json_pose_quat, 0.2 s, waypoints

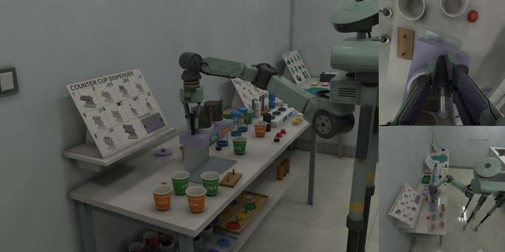R 718 183 248, 0 0 -100, 94 33 0, 13. Base. Camera -48 1406 682, 52 -80 -29, -85 -53 -4
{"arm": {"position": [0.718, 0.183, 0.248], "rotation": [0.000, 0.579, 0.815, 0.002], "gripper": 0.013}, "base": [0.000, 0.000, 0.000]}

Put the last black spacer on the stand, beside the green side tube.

{"arm": {"position": [0.718, 0.182, 0.248], "gripper": 0.028}}
